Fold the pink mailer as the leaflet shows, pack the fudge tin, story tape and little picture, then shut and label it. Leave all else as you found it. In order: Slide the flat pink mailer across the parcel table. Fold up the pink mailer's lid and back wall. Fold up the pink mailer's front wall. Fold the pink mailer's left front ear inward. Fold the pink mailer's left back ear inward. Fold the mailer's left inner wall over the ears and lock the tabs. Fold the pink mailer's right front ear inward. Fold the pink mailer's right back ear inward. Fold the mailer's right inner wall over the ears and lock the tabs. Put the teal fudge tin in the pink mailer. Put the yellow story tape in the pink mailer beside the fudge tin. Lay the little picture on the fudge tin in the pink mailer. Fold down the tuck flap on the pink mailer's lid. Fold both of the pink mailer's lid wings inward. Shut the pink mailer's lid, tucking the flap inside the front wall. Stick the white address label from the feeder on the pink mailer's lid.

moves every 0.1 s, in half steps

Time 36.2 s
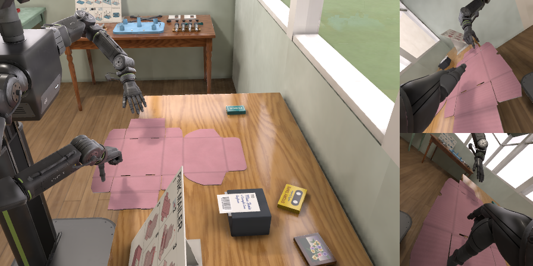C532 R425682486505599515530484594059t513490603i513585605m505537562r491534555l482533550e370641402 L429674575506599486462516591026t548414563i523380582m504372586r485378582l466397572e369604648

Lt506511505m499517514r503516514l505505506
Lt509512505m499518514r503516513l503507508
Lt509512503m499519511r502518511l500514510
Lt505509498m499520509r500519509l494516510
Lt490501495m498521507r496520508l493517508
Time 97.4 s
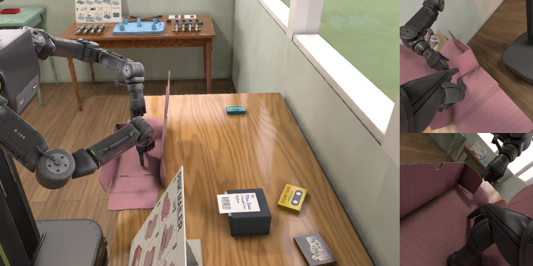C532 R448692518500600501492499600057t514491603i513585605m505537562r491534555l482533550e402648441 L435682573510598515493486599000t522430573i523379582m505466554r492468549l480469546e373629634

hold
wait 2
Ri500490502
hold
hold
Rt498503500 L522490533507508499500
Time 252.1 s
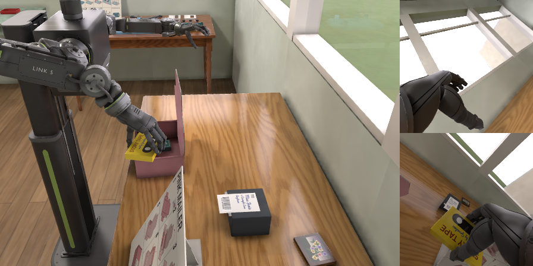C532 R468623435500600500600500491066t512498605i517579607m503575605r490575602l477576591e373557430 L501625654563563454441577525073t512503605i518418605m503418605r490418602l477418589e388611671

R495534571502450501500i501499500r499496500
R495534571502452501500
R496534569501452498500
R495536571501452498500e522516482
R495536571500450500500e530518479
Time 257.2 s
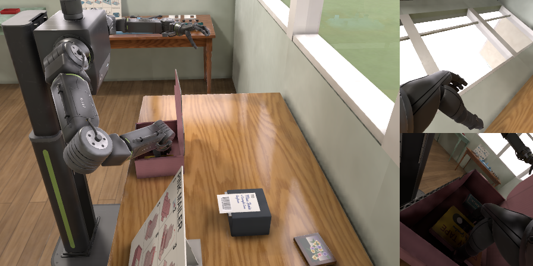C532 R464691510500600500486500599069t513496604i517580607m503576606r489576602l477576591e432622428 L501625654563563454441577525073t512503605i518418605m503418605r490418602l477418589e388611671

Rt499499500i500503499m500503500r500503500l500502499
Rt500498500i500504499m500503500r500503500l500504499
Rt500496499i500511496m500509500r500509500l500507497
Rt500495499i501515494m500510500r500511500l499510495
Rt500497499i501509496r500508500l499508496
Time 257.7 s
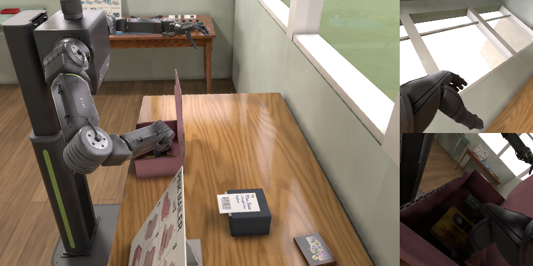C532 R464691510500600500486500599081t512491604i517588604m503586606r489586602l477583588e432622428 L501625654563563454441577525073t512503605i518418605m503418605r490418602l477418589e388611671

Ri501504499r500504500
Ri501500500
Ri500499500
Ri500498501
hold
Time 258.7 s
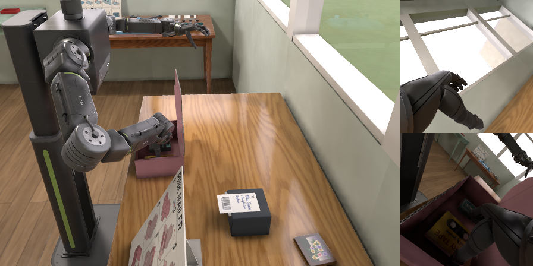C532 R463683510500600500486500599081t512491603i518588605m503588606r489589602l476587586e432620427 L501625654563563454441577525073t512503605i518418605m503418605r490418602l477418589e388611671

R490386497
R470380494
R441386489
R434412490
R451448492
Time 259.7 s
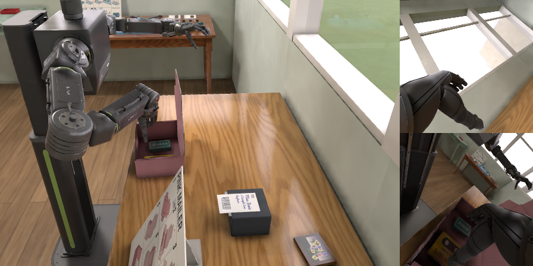C532 R454659508500600500486500599081t512491603i518588605m503588606r489589602l476587586e426606420 L501625654563563454441577525073t512503605i518418605m503418605r490418602l477418589e388611671

R496490498e502488501 L496488498e500490500
R498474499e502474501 L498474499e500474500
R498456499e502456501 L498454499e500456500
R498440499e502446501 L498440499e500444500
R498434499e500440500 L496430498e499440502
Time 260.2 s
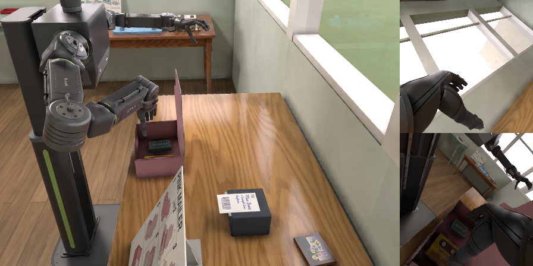C532 R454651508500600500486500599081t512491603i518588605m503588606r489589602l476587586e426600420 L501618654563563454441577525073t512503605i518418605m503418605r490418602l477418589e388605671

R498436499e500442500 L496434498e500442500
R498440499e500442500 L496438498e500442500
R498444499e500442500 L498444499e500442500
R499452497e502444501 L498452499e503444499
R499468497e502462501 L498468499e503462499
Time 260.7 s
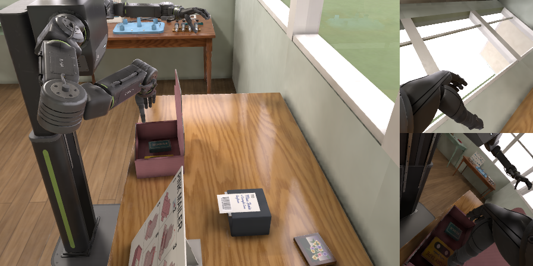C532 R454640508500600500486500599081t512491603i518588605m503588606r489589602l476587586e426588420 L501606654563563454441577525073t512503605i518418605m503418605r490418602l477418589e388593671

R496486498
hold
R498498499
hold
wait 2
B500499501
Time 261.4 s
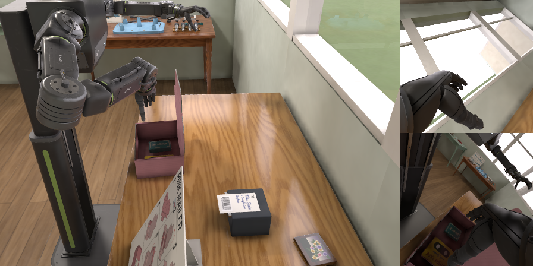C532 R454639508500600500486500599081t512491603i518588605m503588606r489589602l476587586e426586420 L501605654563563454441577525073t512503605i518418605m503418605r490418602l477418589e388590671

B499494505
B498484512
B497473520
B496464528
B495455535
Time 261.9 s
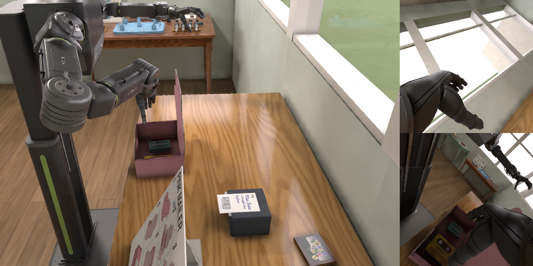C532 R455639502500600500481500598081t512491603i518588605m503588606r489589602l476587586e432585412 L494605651565563458440577522073t512503605i518418605m503418605r490418602l477418589e381590661

B495448541
B495441545
B494437549
B494433552
B494431554
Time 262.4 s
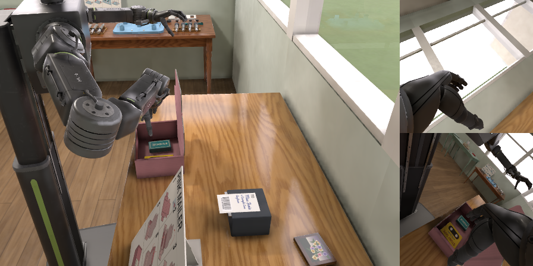C532 R461639483500600500464500593081t512491603i518588605m503588606r489589602l476587586e453586391 L474605636571563469437577511073t512503605i518418605m503418605r490418602l477418589e361590627

B494431554
B494432553
B495435550
B495440547
B495446542
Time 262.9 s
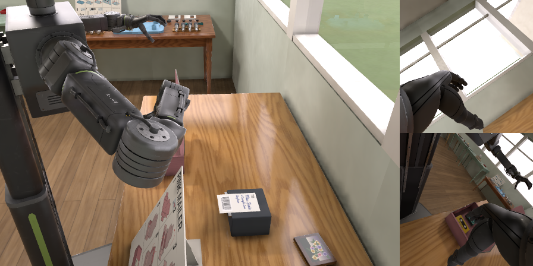C532 R471639463500600500447500585081t512491603i518588605m503588606r489589602l476587586e481586372 L456604615576563484436577499073t512503605i518418605m503418605r490418602l477418589e346590586

B495453537
B496461530
B497470523
B497480516
B498490508
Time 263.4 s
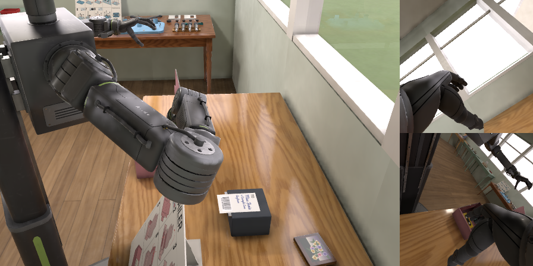C532 R478639453500600500439500579081t512491603i518588605m503588606r489589602l476587586e498586363 L447604603577563492436577493073t512503605i518418605m503418605r490418602l477418589e341590563

hold
hold
hold
hold
hold
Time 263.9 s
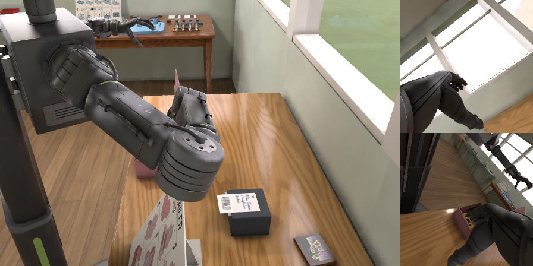C532 R478639454500600500439500579081t512491603i518588605m503588606r489589602l476587586e498586363 L446605604577563492436577492073t512503605i518418605m503418605r490418602l477418589e340590562

hold
hold
hold
R526504488500516500500t500501500i500499500m500499499r500499500
R554510475500532500500t500496498i500505498m500505498r500505498l500504497
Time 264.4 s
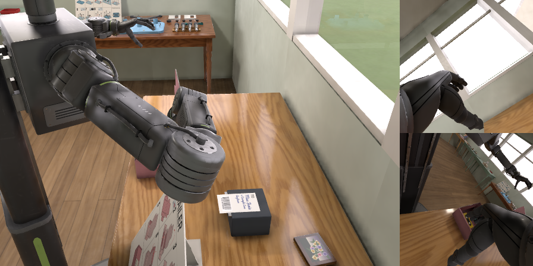C532 R479639453500600500440500580081t512491603i518587605m503588606r489588602l476587586e498585363 L447605603577563492436577492073t512503605i518418605m503418605r490418602l477418589e340590562

R577514464500544500500t500492497i500508496m500508497r500508496l500507495
R584514460500548500500l500506496
R585514461500550500500m500504498
R584514463501550498500t500499499
R584516463501550498500
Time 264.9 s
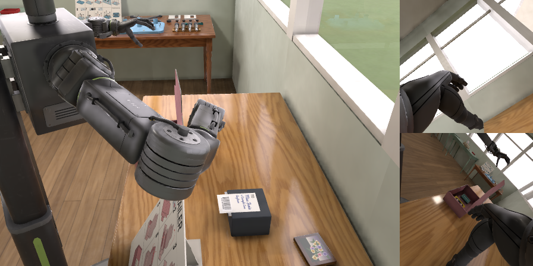C532 R496642446499600500470500595081t513483601i518595601m503596602r489596599l476593582e491576355 L447605603577563492436577492073t512503605i518418605m503418605r490418602l477418589e340590562

R584516463499548497500
R584516463498548499500
R584514463500548500500
R583514462500550500500
R583514462501550498500
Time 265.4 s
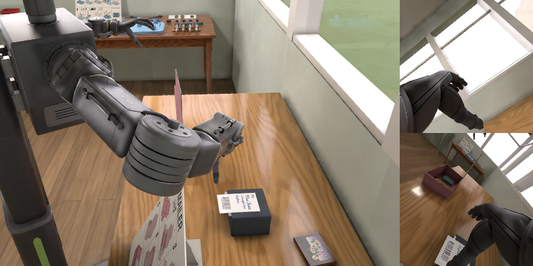C532 R514645438499600500505500600081t512484600i518595601m503596602r489596598l476593582e488572352 L447605603577563492436577492073t512503605i518418605m503418605r490418602l477418589e340590562

R583514462499550497500
R584516463499550497500
R584516463501550498500
R584514463500548500500
R584514465500548500500
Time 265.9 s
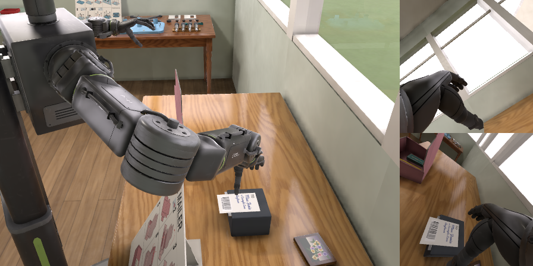C532 R530648432500600500537500593081t512484600i518595601m503596602r489596598l476593582e488572352 L447605603577563492436577492073t512503605i518418605m503418605r490418602l477418589e340590562

R584514465498548499500
R584514465499550497500
R584514463499550497500
R584514463501550498500
R586514464499550497500
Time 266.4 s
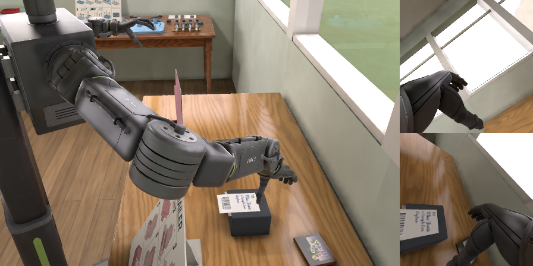C532 R547652424499600500567500574081t512484600i518595601m503596602r489596598l476593582e491576354 L447605603577563492436577492073t512503605i518418605m503418605r490418602l477418589e340590562

R585514466499550497500
R585514466499550497500
R584516465500550500500
R584522465500550500500
R584538465498548499500
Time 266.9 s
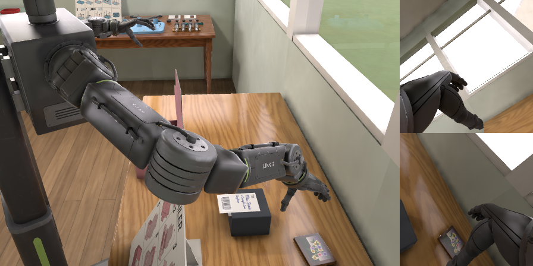C532 R565655417499600500589500546081t512484600i518595601m503596602r489596598l476593582e495583359 L447605603577563492436577492073t512503605i518418605m503418605r490418602l477418589e340590562

R577560468499546497500e532552549
R556590476499534497500
R533608487499520497500
R512588494
hold
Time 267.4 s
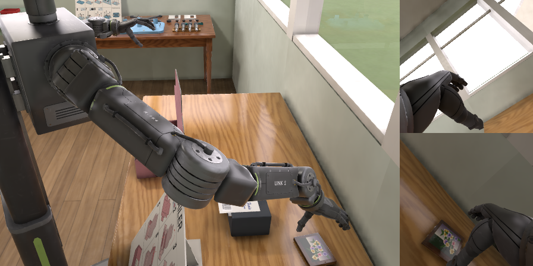C532 R578672411499600500598500522081t512484600i518595601m503596602r489596598l476593582e500594369 L447605603577563492436577492073t512503605i518418605m503418605r490418602l477418589e340590562

hold
hold
hold
hold
hold
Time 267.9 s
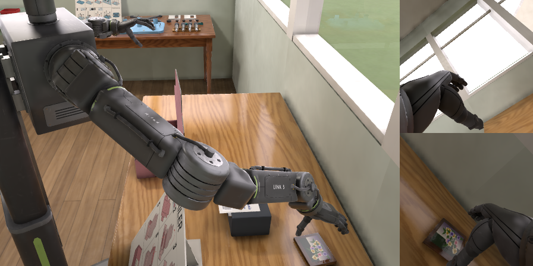C532 R578675411500600500598500522081t512484600i518595601m503596602r489596598l476593582e500596370 L447605603577563492436577492073t512503605i518418605m503418605r490418602l477418589e340590562

R498532499
R499562497500502500500
R498576499
R498570499
R498560499
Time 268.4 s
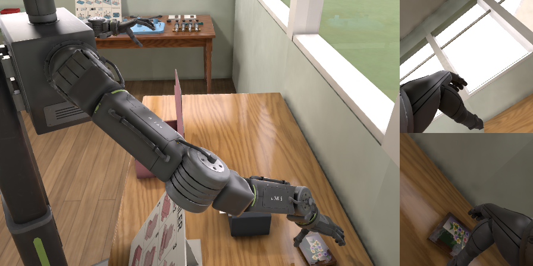C532 R579686411500600500598500521081t512484600i518595601m503596602r489596598l476593582e501602374 L447605603577563492436577492073t512503605i518418605m503418605r490418602l477418589e340590562

R498550499
R496534498
R497518496
hold
hold
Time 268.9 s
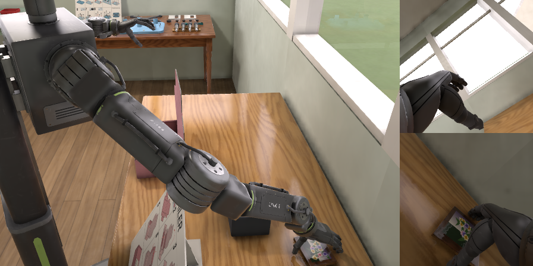C532 R578692411500600500598500521081t512484600i518595601m503596602r489596598l476593582e501606378 L447605603577563492436577492073t512503605i518418605m503418605r490418602l477418589e340590562

hold
Rt500503502i500496502m500497502r500498502l500494504
Rt500505503i500494503m500495503r500496503l501493505
Rm500495503r500495503
Rt500506502i500495502m500494501r500493502
Rt500506502i500496502m500494501r500493501l500497501
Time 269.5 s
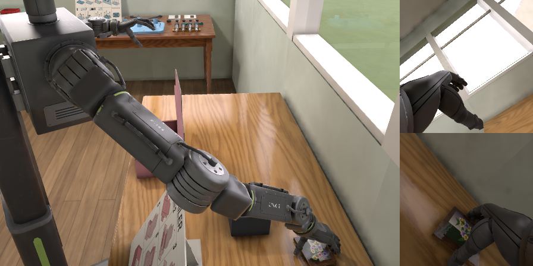C532 R578692411500600500598500521081t512490603i518589604m503589605r489590602l477586587e501606378 L447605603577563492436577492073t512503605i518418605m503418605r490418602l477418589e340590562

Rm500495500l500497502
Rt500502501m500494501r500494500l500499501
Rt500501500i500495500m500495500r500494500l500501499
Rt500505500i500496500m500495500r500494500l500499500
Rt500504500i500496500m500496500r500494500l500496502
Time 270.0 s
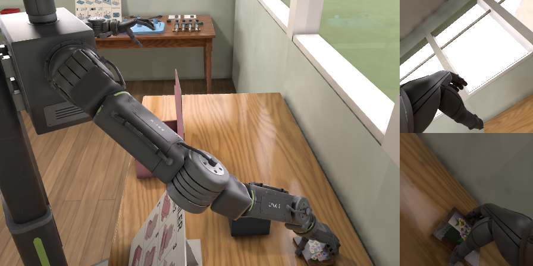C532 R578692411500600500598500521077t513493604i517583605m503582605r489582602l477582589e501606378 L447605603577563492436577492073t512503605i518418605m503418605r490418602l477418589e340590562

Rt500499500i500495500m500495500r500499500l500495502
Ri500494500m501500500l500495502
Rm500501500
Rt500507502i500500501m500499500r500499500
Rt501516503i500498501m500497500r500498500
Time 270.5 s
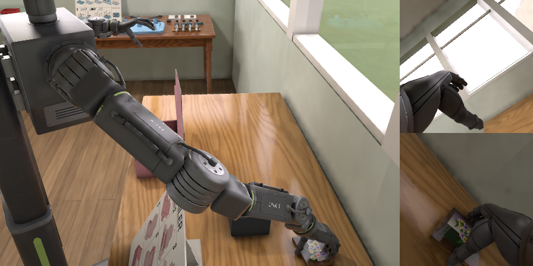C532 R578692411500600500598500521075t513493604i517580606m503581605r489580602l477577591e501606378 L447605603577563492436577492073t512503605i518418605m503418605r490418602l477418589e340590562

Rt501523503i500493501m500494500r500497501
Ri500490501r500496501
Rt500518502i500489501m500493500
Rt499517502r501496500
Rr501497500
hold
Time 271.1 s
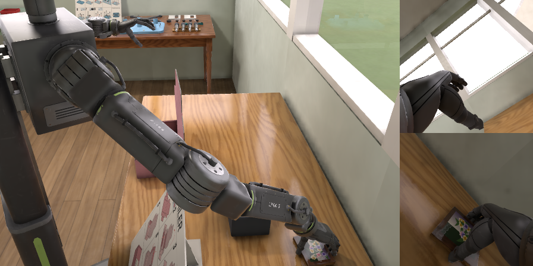C532 R578692411500600500598500521072t513495605i518580606m503580605r490580602l477577591e501606378 L447605603577563492436577492073t512503605i518418605m503418605r490418602l477418589e340590562

hold
R498476499
R498448499
R500414500
R498390499
R498372499
